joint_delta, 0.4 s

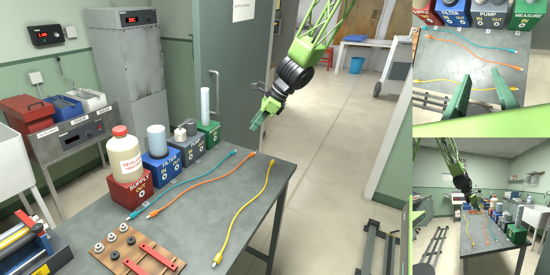R joints 15 24 134 -82 -17 49, 691 -94 231, 46 18 -87, 37 -93 0, 42. Torso joints 717. Base. Camera 343 695 662, 50 -71 -49, -82 -57 -2

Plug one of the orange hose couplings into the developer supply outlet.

R429554467502466438500 B500500500
